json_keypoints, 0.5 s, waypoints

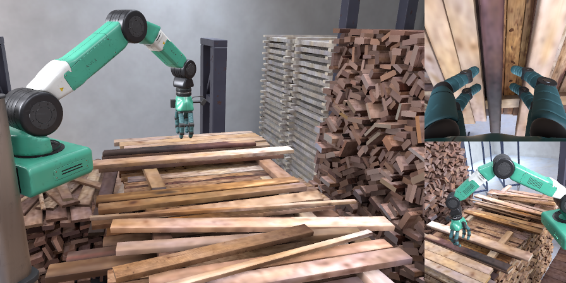R 644 -82 126, 0 0 -100, -70 -71 0, 55, tips 18 -36 146, 18 35 146, -18 35 146, -18 -36 146. Camera -522 -881 542, 83 47 -31, 50 -86 2
{"arm": {"points": [643.7, -82.1, 246.3, 670.3, -55.3, 126.3, 617.4, -108.8, 126.3], "thumb": [18.4, -35.8, 146.4], "index": [18.4, 35.5, 146.3], "middle": [-18.4, 35.2, 146.3], "ring": [-18.4, -36.1, 146.2]}}

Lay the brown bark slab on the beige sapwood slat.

{"arm": {"points": [641.5, -82.5, 191.2, 668.5, -56.0, 71.3, 615.1, -109.1, 71.2], "thumb": [18.4, -35.8, 146.3], "index": [18.4, 35.9, 146.3], "middle": [-18.4, 35.6, 146.3], "ring": [-18.4, -36.5, 146.2]}}
